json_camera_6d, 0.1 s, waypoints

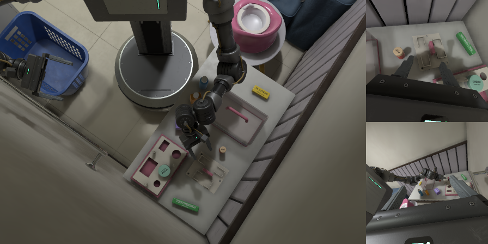R -388 -134 1049, 96 26 9, -26 96 1, 110. L 79 127 1350, 35 71 61, -86 51 -10, 66. Base. Camera 1445, 1 -17 -99
{"right": {"position": [-0.388, -0.134, 1.049], "rotation": [0.086, 0.033, -0.996, -0.263, 0.965, 0.009], "gripper": 0.110}, "left": {"position": [0.079, 0.127, 1.350], "rotation": [0.379, 0.486, -0.787, -0.857, 0.506, -0.100], "gripper": 0.066}, "base": [0.000, 0.000, 0.000]}

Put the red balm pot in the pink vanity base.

{"right": {"position": [-0.388, -0.134, 1.049], "rotation": [0.086, 0.033, -0.996, -0.263, 0.965, 0.009], "gripper": 0.110}, "left": {"position": [0.092, 0.121, 1.353], "rotation": [0.436, 0.443, -0.783, -0.799, 0.591, -0.111], "gripper": 0.066}, "base": [0.000, 0.000, 0.000]}
